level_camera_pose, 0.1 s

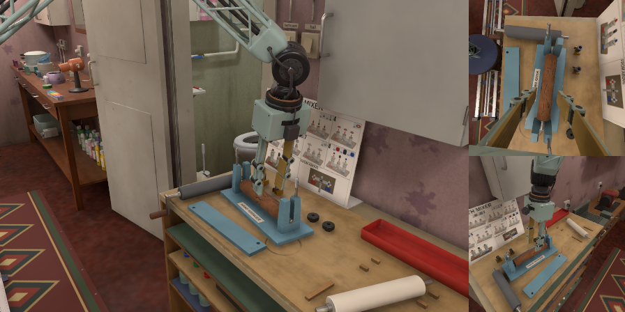R 95 471 940, -9 98 17, 88 0 47, 58. Base. Camera 591, 0 38 92, 100 0 0
R524618485491598517588500547058 B500500500

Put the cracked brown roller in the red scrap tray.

R524622485491598517588500547058
